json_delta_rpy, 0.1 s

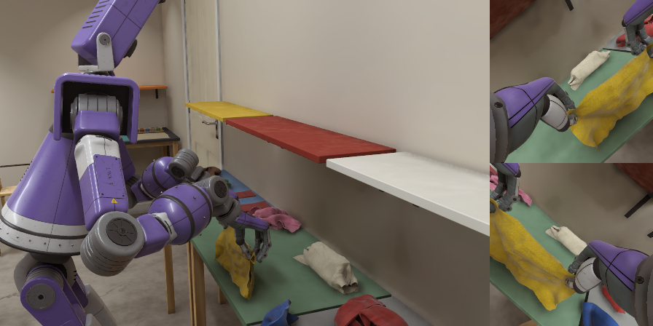R 389 -219 114, 8 0 -100, 98 17 8, 0, tips 15 41 123, 20 55 125, 4 55 125, -12 51 122. L 386 -7 124, 8 0 -100, -98 17 -8, 0, tips 16 -42 122, 21 -57 124, 4 -57 124, -13 -54 122. Base. Camera 17 -1287 605, 31 93 -22, 95 -32 -2

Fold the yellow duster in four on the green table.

{"right": {"position": {"x": 4.8, "y": 0.0, "z": -6.3}, "rotation": {"roll": 0.0, "pitch": 0.8, "yaw": 0.0}}, "left": {"position": {"x": 5.7, "y": 0.0, "z": -5.9}}}
